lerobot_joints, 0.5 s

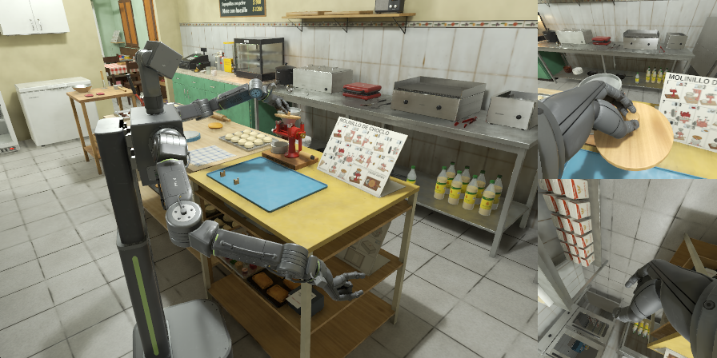R joints -17 69 18 62 106 -35 137, 466 -719 123, 99 -17 0, 0 1 -100, 27, tips 12 12 105, 12 66 106, 6 37 63, -8 34 55, -18 33 50. L joints 76 50 -57 88 46 -71 95, 685 301 321, 48 -42 -77, -65 -76 0, 12, tips 14 -26 104, 21 -49 105, 5 -53 106, -9 -36 47, -18 -35 43. Torso joints 802. Base. Camera 19 -1322 765, 30 86 -42, 94 -34 -3
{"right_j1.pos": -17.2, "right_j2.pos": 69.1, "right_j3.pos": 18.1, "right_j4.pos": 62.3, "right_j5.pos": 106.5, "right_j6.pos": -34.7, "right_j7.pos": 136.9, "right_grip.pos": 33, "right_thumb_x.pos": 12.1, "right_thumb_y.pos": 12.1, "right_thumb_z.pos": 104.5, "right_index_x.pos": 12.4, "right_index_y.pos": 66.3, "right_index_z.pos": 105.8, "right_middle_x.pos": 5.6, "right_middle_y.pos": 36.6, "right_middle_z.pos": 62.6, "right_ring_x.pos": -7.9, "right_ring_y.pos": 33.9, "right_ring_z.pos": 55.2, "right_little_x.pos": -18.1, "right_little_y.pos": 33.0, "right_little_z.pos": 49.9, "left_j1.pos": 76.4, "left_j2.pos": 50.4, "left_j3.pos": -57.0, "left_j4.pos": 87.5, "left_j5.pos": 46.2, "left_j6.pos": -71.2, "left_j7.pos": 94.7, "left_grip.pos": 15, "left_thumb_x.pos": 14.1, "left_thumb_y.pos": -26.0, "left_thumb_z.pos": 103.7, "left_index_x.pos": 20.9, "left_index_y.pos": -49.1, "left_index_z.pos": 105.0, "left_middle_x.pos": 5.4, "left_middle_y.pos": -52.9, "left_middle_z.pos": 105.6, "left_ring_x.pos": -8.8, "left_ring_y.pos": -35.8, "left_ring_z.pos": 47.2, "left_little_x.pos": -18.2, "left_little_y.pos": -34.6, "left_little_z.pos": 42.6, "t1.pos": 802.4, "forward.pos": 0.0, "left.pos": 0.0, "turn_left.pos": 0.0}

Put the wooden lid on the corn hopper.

{"right_j1.pos": -17.4, "right_j2.pos": 69.2, "right_j3.pos": 18.3, "right_j4.pos": 62.4, "right_j5.pos": 106.5, "right_j6.pos": -34.7, "right_j7.pos": 137.0, "right_grip.pos": 33, "right_thumb_x.pos": 12.1, "right_thumb_y.pos": 11.9, "right_thumb_z.pos": 104.5, "right_index_x.pos": 12.4, "right_index_y.pos": 66.5, "right_index_z.pos": 105.9, "right_middle_x.pos": 5.6, "right_middle_y.pos": 36.6, "right_middle_z.pos": 62.7, "right_ring_x.pos": -8.0, "right_ring_y.pos": 34.0, "right_ring_z.pos": 55.2, "right_little_x.pos": -17.8, "right_little_y.pos": 33.0, "right_little_z.pos": 49.1, "left_j1.pos": 84.4, "left_j2.pos": 44.4, "left_j3.pos": -56.9, "left_j4.pos": 63.1, "left_j5.pos": 42.7, "left_j6.pos": -69.9, "left_j7.pos": 88.8, "left_grip.pos": 0, "left_thumb_x.pos": 16.2, "left_thumb_y.pos": -50.4, "left_thumb_z.pos": 93.7, "left_index_x.pos": 18.2, "left_index_y.pos": -38.1, "left_index_z.pos": 100.2, "left_middle_x.pos": 4.9, "left_middle_y.pos": -37.1, "left_middle_z.pos": 98.2, "left_ring_x.pos": -8.6, "left_ring_y.pos": -35.7, "left_ring_z.pos": 47.1, "left_little_x.pos": -17.9, "left_little_y.pos": -34.6, "left_little_z.pos": 42.6, "t1.pos": 801.8, "forward.pos": 0.0, "left.pos": 0.0, "turn_left.pos": 0.0}
